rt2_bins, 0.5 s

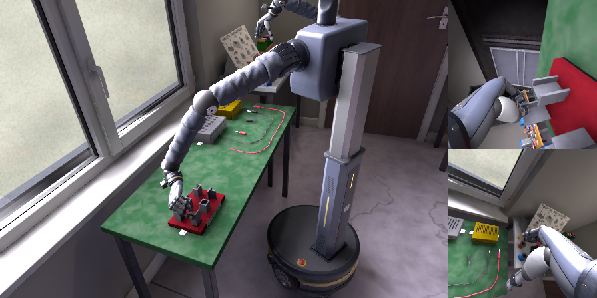R 556 -166 500, 0 0 -100, 100 0 0, 96, tips 15 -12 123, 21 106 124, 4 106 125, -13 107 122, -28 104 102. L 74 711 82, -74 -31 -59, 43 -90 -7, 0, tips 17 -38 124, 18 -52 126, 7 -45 62, -10 -43 56, -22 -42 51. Base. Camera -670 1060 892, 68 -49 -55, -62 -78 -8

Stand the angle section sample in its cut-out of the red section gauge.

0 128 128 128 128 128 128 0 128 128 128 128 128 128 128 128 128 128 128 128 128 128 128 128 129 121 128 130 126 255 128 128 128 128 128 128 128 128 128 128 128 128 128 128 128 128 128 128
